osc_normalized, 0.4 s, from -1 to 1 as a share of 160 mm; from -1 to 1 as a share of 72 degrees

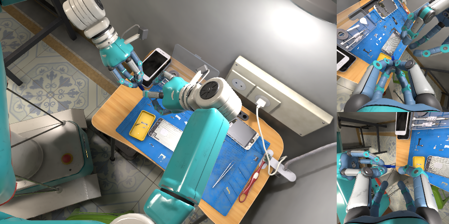R 551 -64 213, -43 56 -71, -26 -83 -50, 37, tips 0 -25 123, 25 0 123, 0 25 123, -24 0 123. L 512 -9 199, 35 -56 -75, 45 -60 66, 4, tips 0 9 123, 8 0 123, 0 -9 123, -10 0 123. Base. Camera 474 -329 785, 15 33 -93, 95 -30 5

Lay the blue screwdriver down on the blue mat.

[-0.063, 0.099, -0.092, 0.000, 0.000, 0.000, 0.42, 0.000, 0.000, 0.000, 0.000, 0.000, 0.000, 0.000, 0.000, 0.000, 0.000, 0.000, 0.000, 0.000, 0.000, 0.000, 0.000, 0.000, 0.000, 1.00, 0.000, 0.000, 0.000, 0.000, 0.000, 0.000, 0.000, 0.000, 0.000, 0.000, 0.000, 0.000, 0.000, 0.000, 0.000]
